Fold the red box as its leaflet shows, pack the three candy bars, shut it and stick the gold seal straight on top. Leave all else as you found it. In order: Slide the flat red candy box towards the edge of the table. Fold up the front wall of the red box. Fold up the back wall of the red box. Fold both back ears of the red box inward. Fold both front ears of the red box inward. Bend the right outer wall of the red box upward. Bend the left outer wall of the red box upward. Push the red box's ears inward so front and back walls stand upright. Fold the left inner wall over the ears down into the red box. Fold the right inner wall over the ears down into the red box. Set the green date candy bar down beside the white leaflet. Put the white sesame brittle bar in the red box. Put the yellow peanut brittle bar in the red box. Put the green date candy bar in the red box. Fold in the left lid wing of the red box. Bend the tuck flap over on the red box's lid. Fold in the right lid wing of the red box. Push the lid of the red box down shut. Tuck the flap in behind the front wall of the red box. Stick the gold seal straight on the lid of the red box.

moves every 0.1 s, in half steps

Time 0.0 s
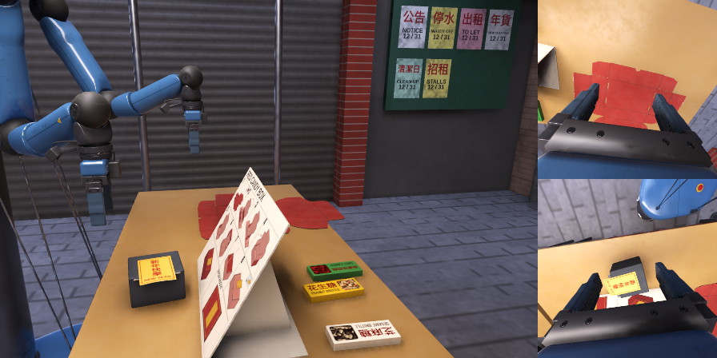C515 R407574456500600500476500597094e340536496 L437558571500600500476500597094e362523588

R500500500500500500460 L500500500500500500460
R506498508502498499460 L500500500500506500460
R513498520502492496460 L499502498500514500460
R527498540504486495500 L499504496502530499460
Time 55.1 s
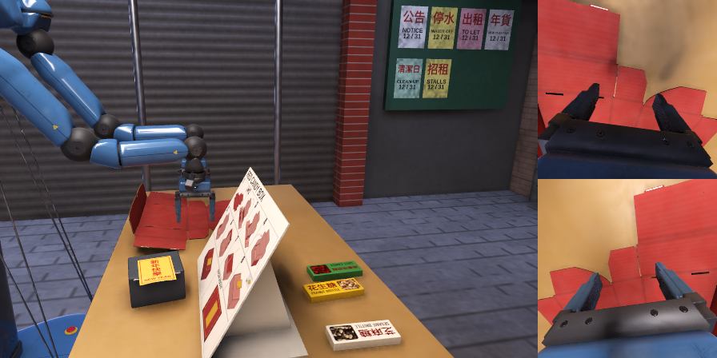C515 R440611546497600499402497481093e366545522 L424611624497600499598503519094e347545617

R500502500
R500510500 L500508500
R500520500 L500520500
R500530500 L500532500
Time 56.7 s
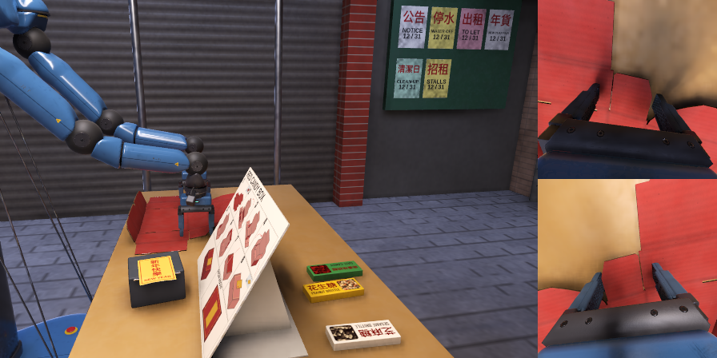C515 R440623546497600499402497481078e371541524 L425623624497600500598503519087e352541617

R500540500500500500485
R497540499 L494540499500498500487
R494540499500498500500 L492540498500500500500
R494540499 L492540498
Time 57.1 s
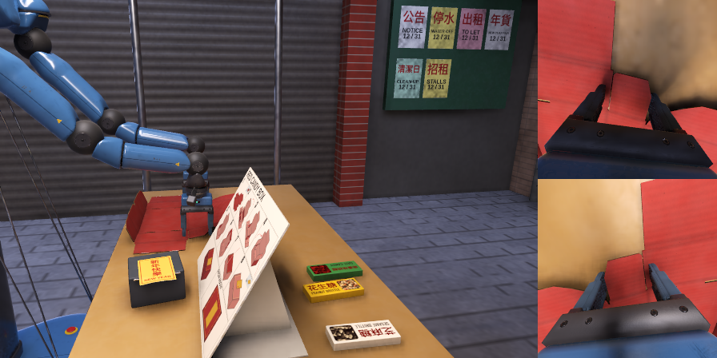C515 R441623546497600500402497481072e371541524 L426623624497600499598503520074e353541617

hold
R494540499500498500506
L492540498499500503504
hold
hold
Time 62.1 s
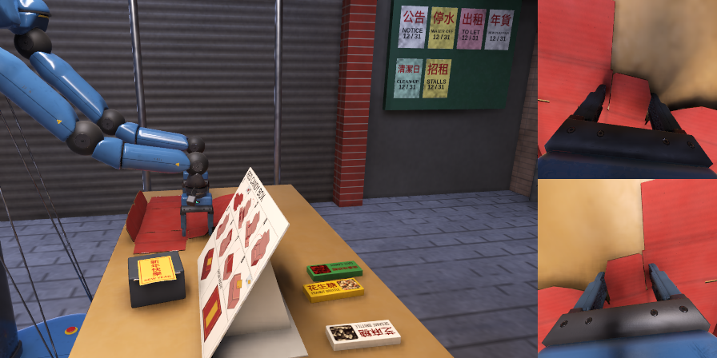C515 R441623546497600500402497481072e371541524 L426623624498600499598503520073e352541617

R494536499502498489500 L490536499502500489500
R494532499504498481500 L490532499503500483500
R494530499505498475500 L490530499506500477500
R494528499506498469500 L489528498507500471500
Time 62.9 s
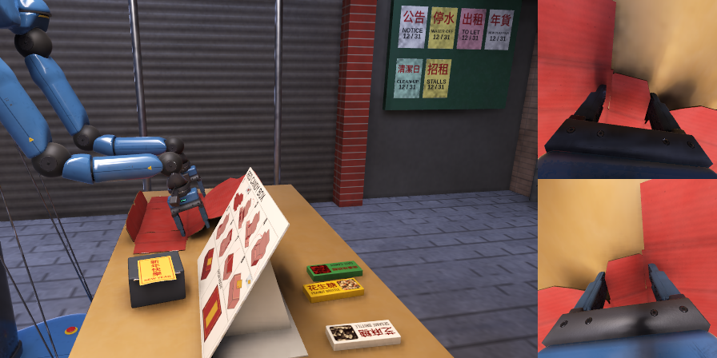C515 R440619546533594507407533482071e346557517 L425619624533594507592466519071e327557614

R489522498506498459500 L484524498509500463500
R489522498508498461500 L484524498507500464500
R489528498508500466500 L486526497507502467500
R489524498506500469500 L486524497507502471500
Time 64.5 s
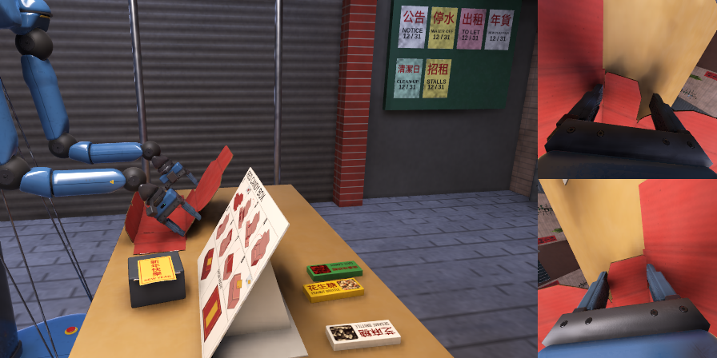C515 R437616545570570514431571486064e323563509 L422614625562579502577439517082e306562613

L507510510476516528500
L509512506474514530500
L509512503474510530500
L509512503475508531500
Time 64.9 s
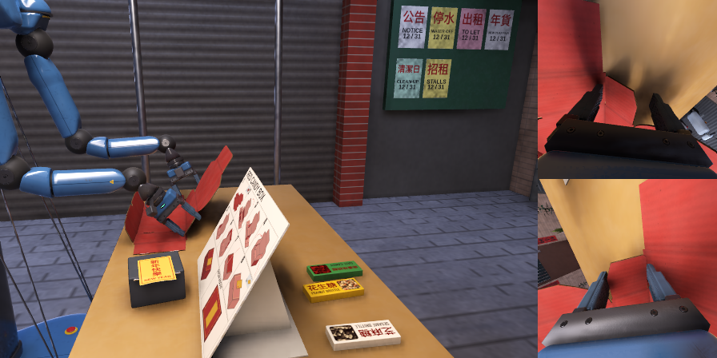C515 R437616545570570514431571486064e323563509 L423616626543588480590461519082e319559618

L509512503475508531492
L506514501471508532500
L501518502467506534500
L498520501469504536500
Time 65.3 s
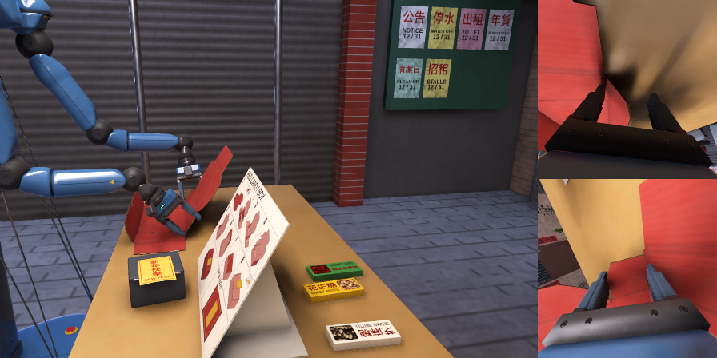C515 R437616545570570514431571486064e323563509 L423619626519589458597489520074e336551625

L497522499479502526488
L492524498493500514470
L487520495
R497530499499500503518 L488516496501500502500
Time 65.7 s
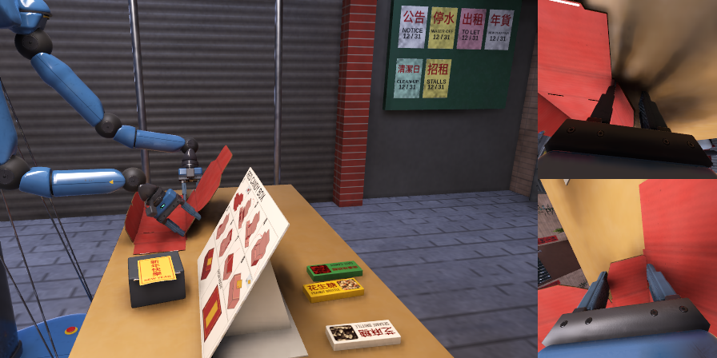C515 R437615545570570514431572486064e323562509 L421621626510587452598499520043e344546629

R500522500499500503500 L491516497
R503510501 L493516497
R503496501
R500488500501500502500
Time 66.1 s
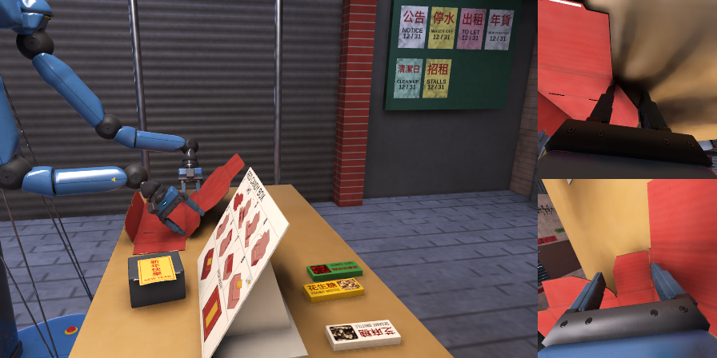C515 R438613545569571514431571486081e323563510 L421621626509587452598501520044e343546629

R497498495504494514500
R503506493509488528500
R507508493513486534500
R507508496513486534500
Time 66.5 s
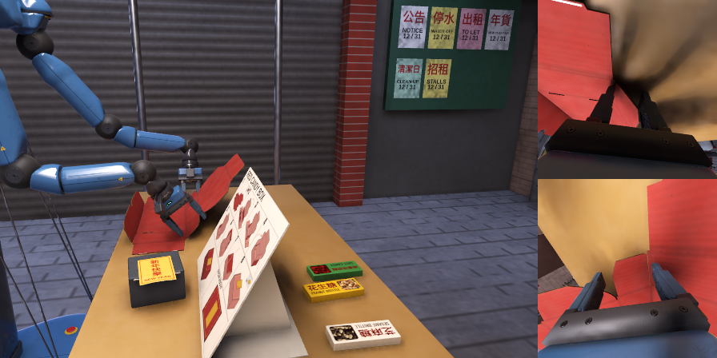C515 R439615544552582525419556485082e329562510 L421621626509587452598501520044e343546629

R506510498512486535500
R507510500513490537500
R509508499511492538500
R507508500511492538492
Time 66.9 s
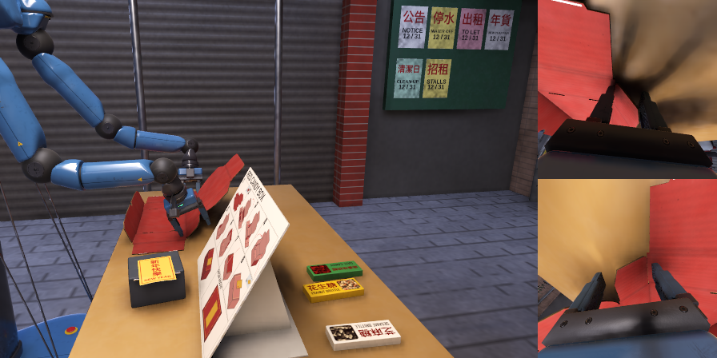C515 R440616544525590537407533482082e344558511 L421621626509587452598501520044e343546629

R503512501514494539500
R499516498515494543500
R498516497516496545484
R493512497511498534500
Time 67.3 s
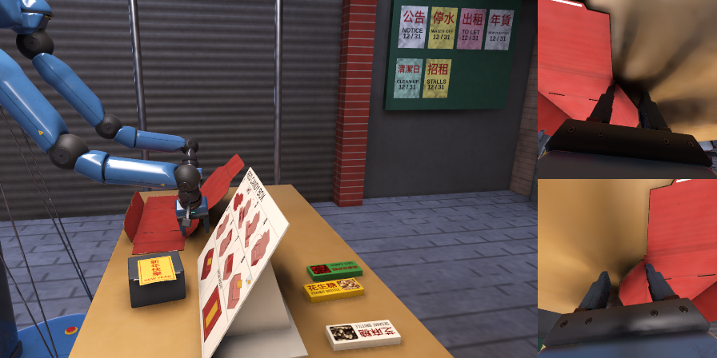C515 R440619543495588548402505481062e364548510 L421621626509587452598501520044e343546629

R489508498502500518460
R484498498506500508460
R484484498512500504460
R483484497511500502490
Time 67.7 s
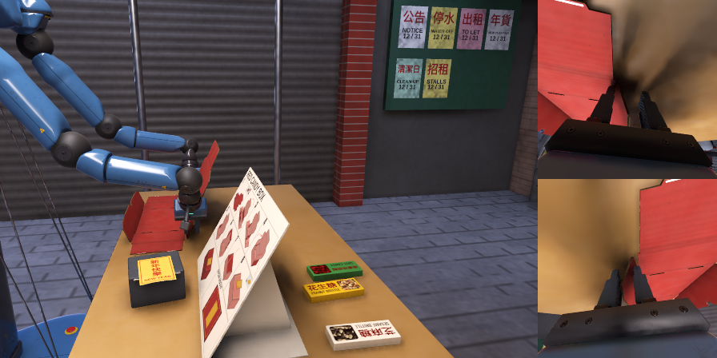C515 R437618543489584553402499481023e367546509 L421621626509587452598501520044e343546629

R482488495504500499476 L493514497
R485488496 L491504497
R489492498 L485490496502500499460
R493496500 L485478496496500498460
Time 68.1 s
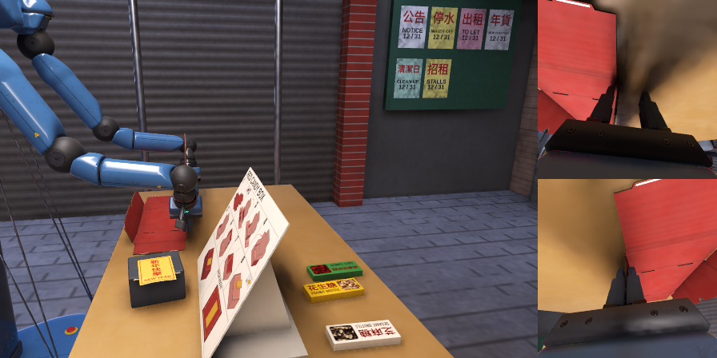C515 R434616542489584553402499481006e362550508 L419619625509587452598501520044e340548628

R494500499 L486472497488500496460
L489480498488500496500
L493492497
L497498499500500500466
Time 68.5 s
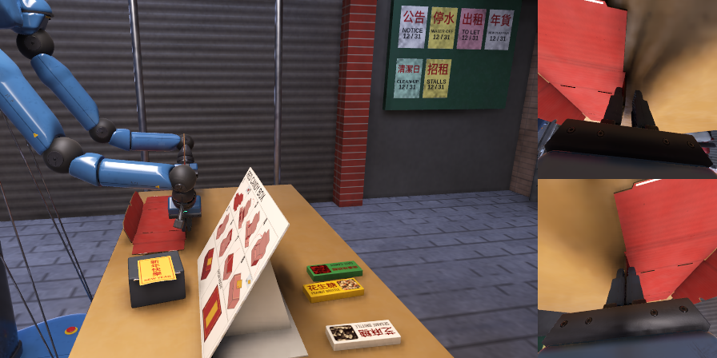C515 R433616542489584553402499481006e361550508 L417616625511584446598500520013e337550629

L500500500
hold
hold
hold
hold
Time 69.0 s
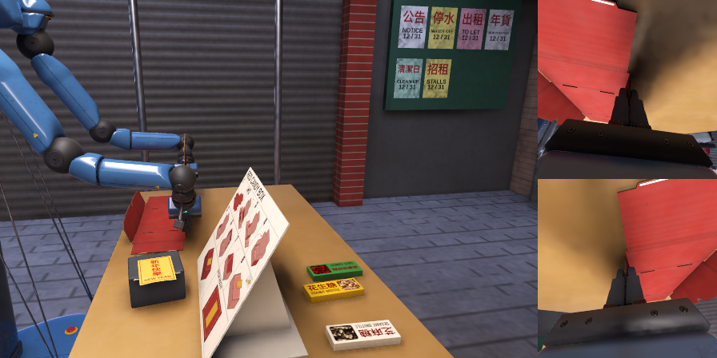C515 R433616542489584553402500481006e361550508 L417616625510584447598500520007e337550629

R496502501503500483500 L496502498503500483500
R492504498507500467500 L492504498507500467500
R486506497511500449500 L486506497510500447500
R483508497513500433500 L485510496513500433500
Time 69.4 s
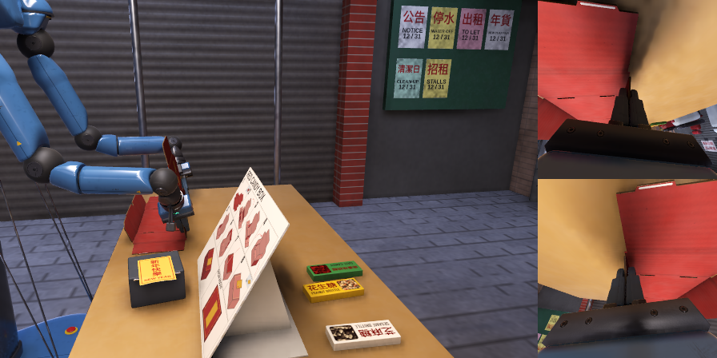C515 R431616541514580559406530481006e348557507 L415616624535580451594470519007e324557624

R482512498514500428500 L482512495514500428500
R487514499515500429500 L487514495515500429500
R491514501513500433500 L491516497513500433500
R494514502509500446500 L493514497509500446500
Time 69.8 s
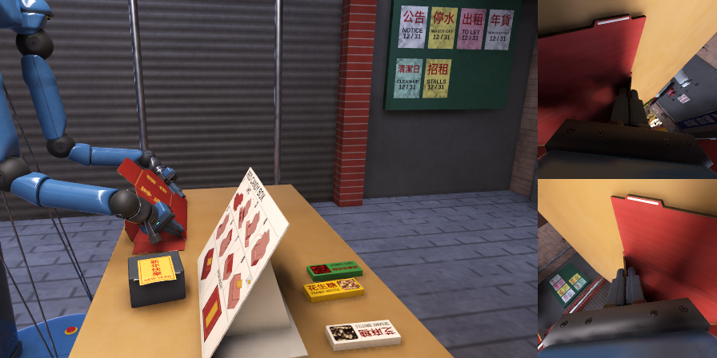C515 R428618541549557566433573487006e324562506 L412618624571557458567427514006e302562616

R498506501503500486500 L499508498503500486500
R503502501494500523500 L503504498497500524500
R508500502491500537500 L507502500495500539500
R511498502492500542500 L510498501493500543500
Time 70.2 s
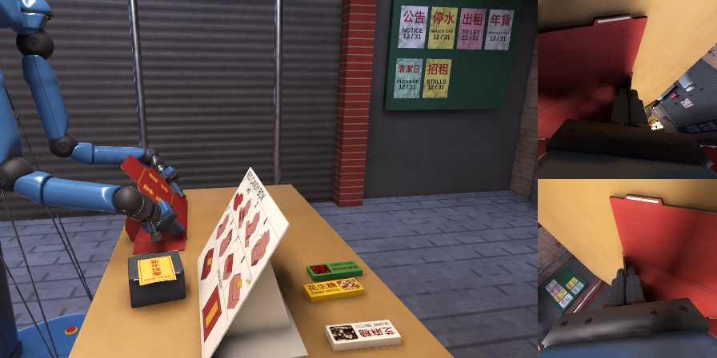C515 R429617541540566564423562485006e326562506 L413617624561566457577438516006e304562617

R509498503492500542500 L510498501492500542500
R509496503490500543500 L510498501491500544500
R512496504487500557500 L513498501489500556500
R516498506486500569500 L516498502485500568500
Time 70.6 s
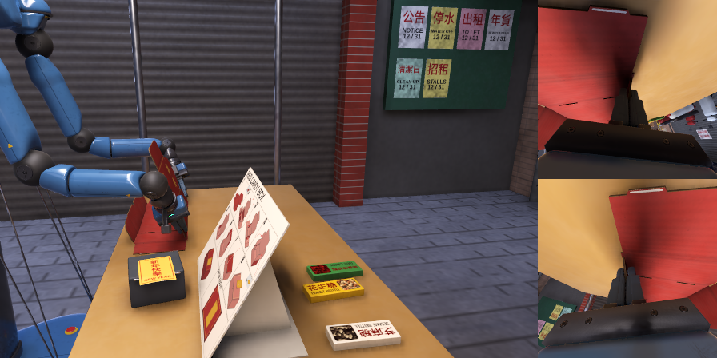C515 R431616541512581558405527481006e342559506 L415616624533581451594473519006e319559623

R518500505487500567500 L518500502487502567500
R515502504489502556500 L513502501490498557500
R502502503493516536500 L498502497494476538500
R488502501495530518500 L483502492501454519500
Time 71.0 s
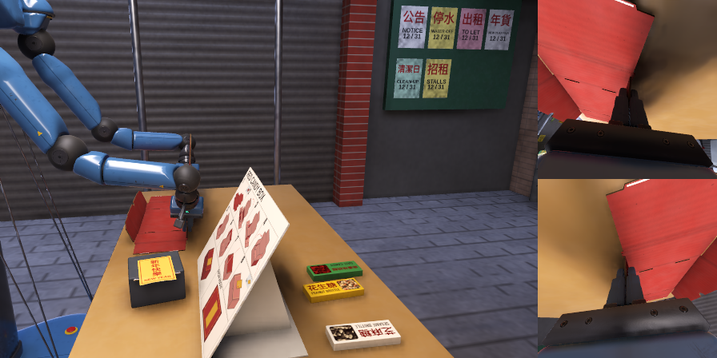C515 R434616542486584553401491489006e364548508 L417615625509584447594510532006e338549629

R478502500494540506500 L470502484504438507500
R477502501496544501500 L467502479508428502500
R481502503494546499500 L469502475508424502500
R484502506494546499500 L475502471508424502500
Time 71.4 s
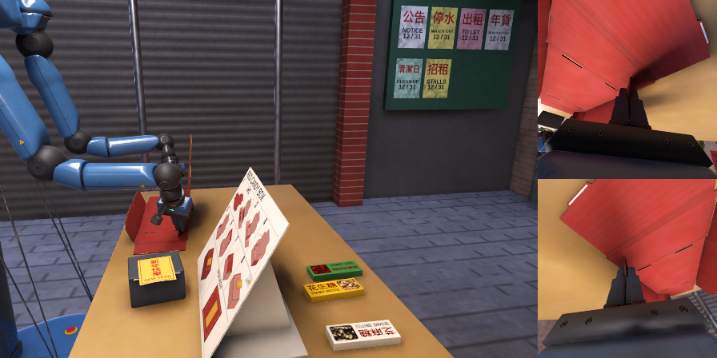C515 R429615542503586551403490522006e350556508 L410615621533587463563508577006e317560620

R486502507494544499500 L480502467509424503500
R484502508494546499500 L484502465509424503500
R485502510496546498500 L490504463508428502500
R486504512497544499500 L494504463508430502500
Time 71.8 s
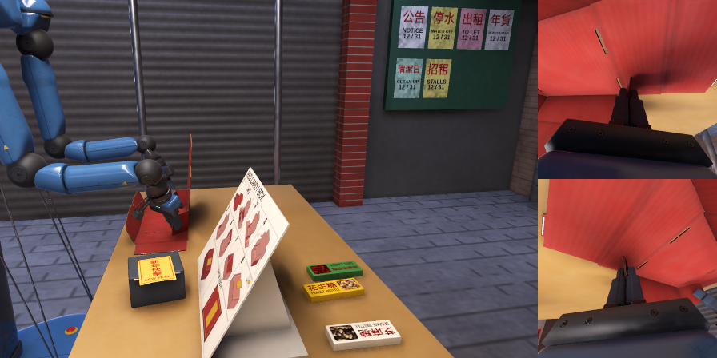C515 R425615543521587544416493554006e335560508 L407614614546589493510503599006e301563613

R489504512496544501500 L500504464508428504500
R489504512496544501500 L506504462508428504500
R490504514494544499500 L511506463509426503500
R491504516494544499500 L514506464508426504500
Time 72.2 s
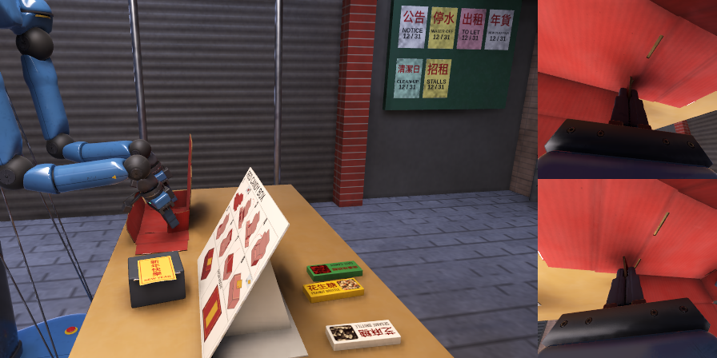C515 R422614546534589531439496579006e326562509 L408614606540588524453497588006e305562610

R493504514497544499500 L519506468507430503500
R494504516497542499500 L522506471507432503500
R495504518497540499500 L523506477505438504500
R497504517497540499500 L519506482505452504500
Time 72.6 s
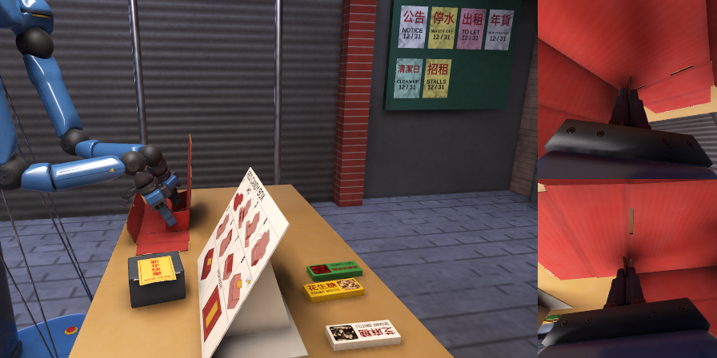C515 R421614549543589516468499595006e322563509 L413614601522587545416493554006e323557602

R498504518497542499500 L506506494499490503500
R499502520494546499500 L491504504497528502500
R499504527493558500500 L480504516492556503500
R500504532493570500500 L477504523491572501500
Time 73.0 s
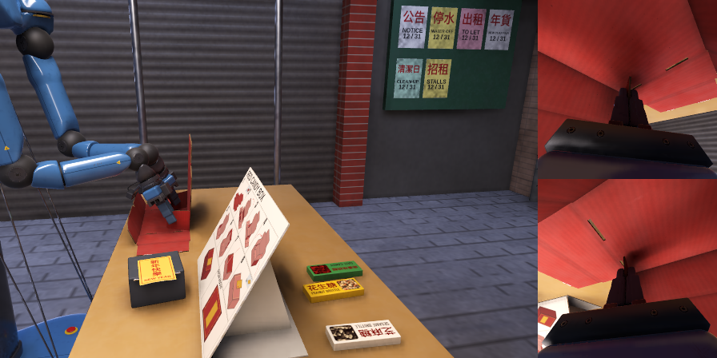C515 R420615554545589493509503600006e325562513 L411614603531588536432494573006e319559604

R505504533493574500500 L478504529490576499500
R510504529492574498500 L482504531490576499500
R511504524493564500500 L488502529493566500500
R510504515496548501500 L492502524493554500500
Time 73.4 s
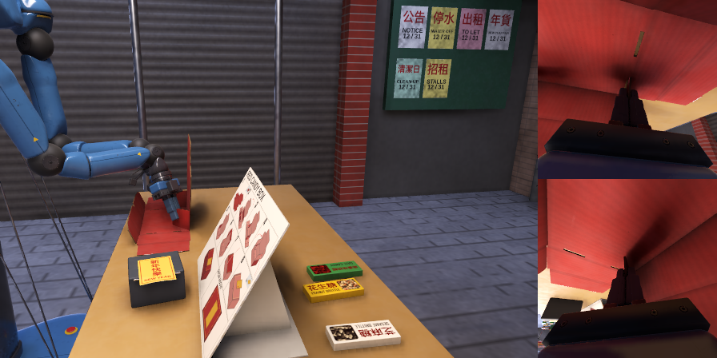C515 R422615560536587467557508582006e339557527 L407614609544589510478499598006e302563611

R503504501500512500500 L498502516496532501500
R495502489503474501500
R490502478506446501500 L498502501500500500500
R490502471508430502500
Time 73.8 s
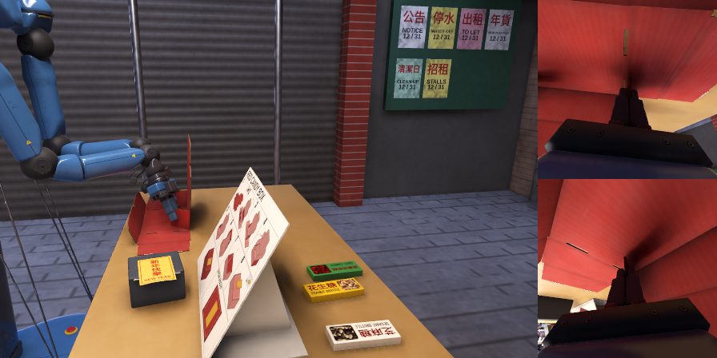C515 R421615557542588479535506593006e335559523 L407615610546589505488500599006e300563612

R493502468509424503500
R498502468508424502500
R502502474507438500500
R504502481506454501538 L500500500499500503538
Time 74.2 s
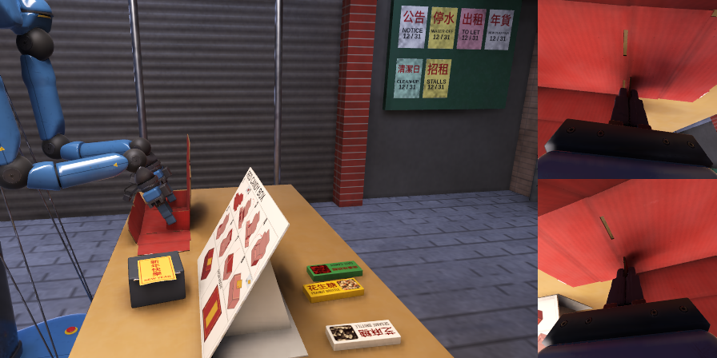C515 R420615551545589507485500599006e324562511 L407615610546589505488500599006e300563612

R502502489503472501500
R502502496
hold
hold
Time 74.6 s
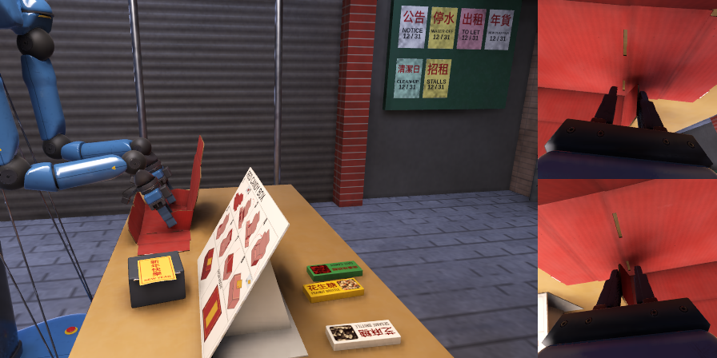C515 R421615550544589511477500597033e322563510 L407615610545589505488501599043e300563612

hold
L500500500
hold
hold
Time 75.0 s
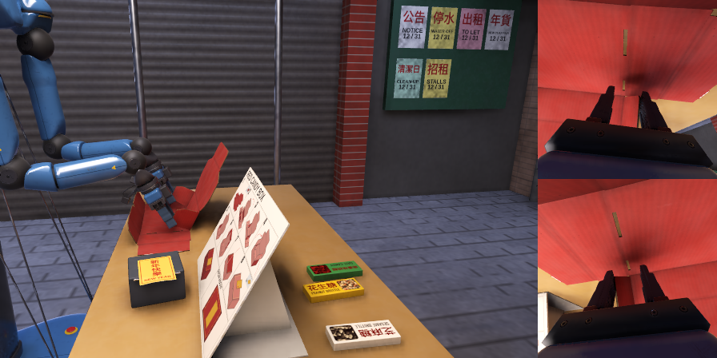C515 R421615550544589511477500597044e322563510 L407615610545589505488501599044e301563612

hold
hold
R499490498 L498490501
R498476497 L497476502
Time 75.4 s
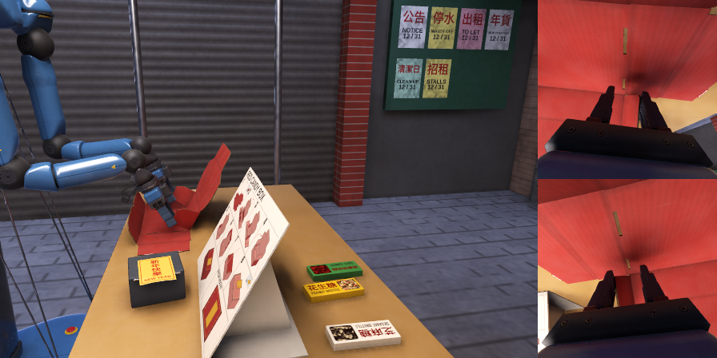C515 R421613550544589511477500597044e322563510 L407613610545589505488501599044e300563612

R496460493500502500500 L493460504498498501500
R492448488501506502500 L488448508497492502500
R486444483504518507500 L481444511493480504500
R477448477509532513500 L472448512488468508500
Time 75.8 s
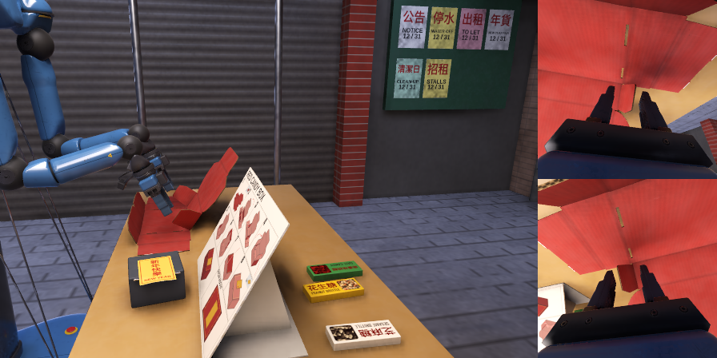C515 R418602547542590509487496599044e321563509 L403602612542590506477504597044e300563612

R464460469512546518500 L461462514482452512500
R455472465516558523500 L452476515478440515500
R449482467518566524500 L446484512476432514500
R447490468521570520500 L443490509475430512500
